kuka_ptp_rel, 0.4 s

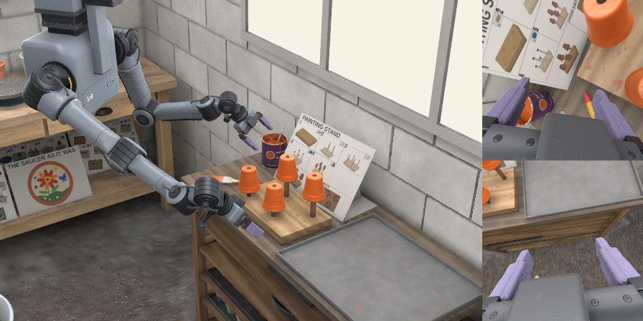R joints 57 1 48 46 -43 -88 -44, 735 -297 1177, 39 52 -76, 80 -59 0, 94. L joints 0 16 1 109 15 -74 -40, 536 410 1094, 56 31 -77, -31 -78 -54, 94. Torso joints 725. Base. Camera 1303 -1848 2300, -31 82 -48, 94 35 -1

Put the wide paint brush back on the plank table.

L: PTP_REL {A1 13.78, A2 -3.96, A3 3.83, A4 -9.15, A5 -12.23, A6 -9.89, A7 -10.64}
